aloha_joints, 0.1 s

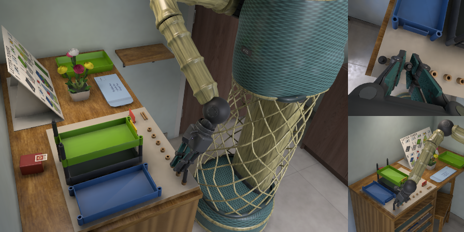R joints 108 -6 58 100 73 64 117, 668 250 71, 47 -3 -88, -8 -100 0, 13. Torso joints 775. Base. Camera 1110 805 838, -46 -64 -62, -85 52 8
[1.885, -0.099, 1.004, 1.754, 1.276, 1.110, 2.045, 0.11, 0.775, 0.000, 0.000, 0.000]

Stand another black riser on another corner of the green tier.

[1.928, -0.045, 1.020, 1.794, 1.301, 1.112, 2.012, 0.00, 0.775, 0.000, 0.000, 0.000]
